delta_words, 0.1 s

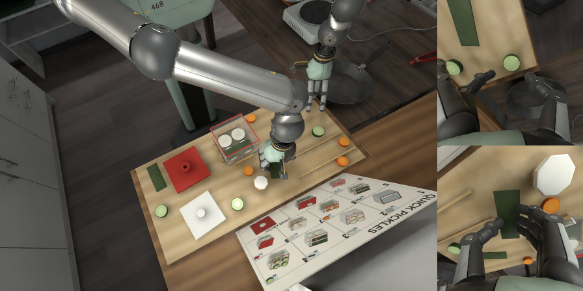R 116 698 270, 0 100 1, -100 0 -7, 23, tips 0 -21 145, 23 20 146, 0 20 147, -23 20 147. L 272 681 549, -1 100 -3, 2 3 100, 52, tips 0 36 145, 23 -102 129, 0 -34 147, -23 -102 129. Base. Camera 761, -9 90 44, 99 10 0

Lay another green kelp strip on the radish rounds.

R left 14 up 46 away 11 cw 6 tipleft 3 close 15t500504499i500499500m500498499r500497499 L right 0 open 1t500501500i500500500m500500500r500500500
